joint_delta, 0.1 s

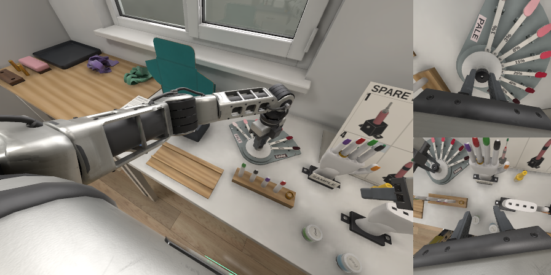R joints 49 73 -49 138 69 -83 43, 366 -240 211, 35 12 -93, 31 -95 0, 50. L joints 64 1 -72 50 -121 85 104, 531 11 50, 0 0 -100, 84 -54 1, 29. Torso joints 464. Base. Head 26 50. Camera 109 33 532, 57 28 -77, 43 -90 0

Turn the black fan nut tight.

L504501492500508497432471 B500500500 E500500
